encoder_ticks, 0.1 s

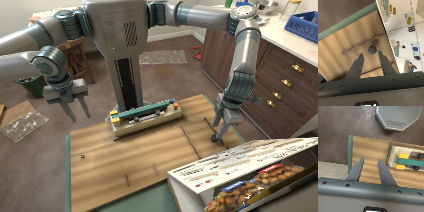R joints 87 57 -78 128 -86 98 71, 476 -279 172, 0 0 -100, 0 100 0, 46. L joints 100 34 -111 80 101 -76 -64, 703 254 103, -1 -1 -100, 96 -29 -1, 48. Torso joints 674. Base. Camera 982 -131 688, -63 25 -73, 36 93 0
3034,2697,1162,3501,1069,3168,2856,46,3180,2437,784,2954,3202,1180,1317,48,674,0,0,2048

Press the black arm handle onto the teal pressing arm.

3034,2698,1162,3502,1070,3168,2856,46,3157,2431,782,2940,3182,1201,1314,48,674,0,0,2048
